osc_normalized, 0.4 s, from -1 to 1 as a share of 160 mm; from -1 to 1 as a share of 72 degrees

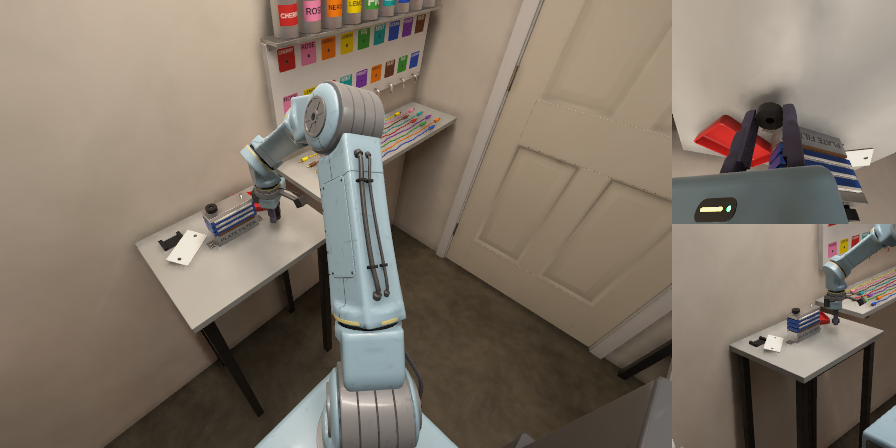R 572 -185 54, 0 0 -100, -60 80 1, 28. Base. Camera -1 128 635, 52 -50 -69, -70 -72 0

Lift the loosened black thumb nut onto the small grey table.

[-0.013, -0.004, -0.216, 0.002, -0.001, -0.024, 1.00, 0.000, 0.000, 0.000]
